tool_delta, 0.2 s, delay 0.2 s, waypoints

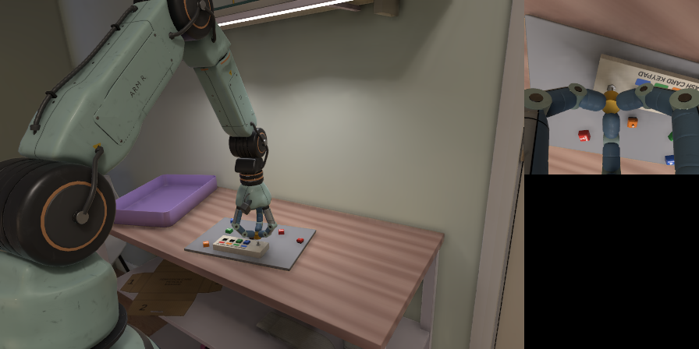R -45 420 827, 1 100 0, -76 1 65, 14, tips 0 -15 131, 13 7 132, -13 7 132. Base. Camera 476, -2 29 96, 100 7 0

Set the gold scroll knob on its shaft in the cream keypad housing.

R500500504500500502486t500504497i493496496m507496496 B499500500
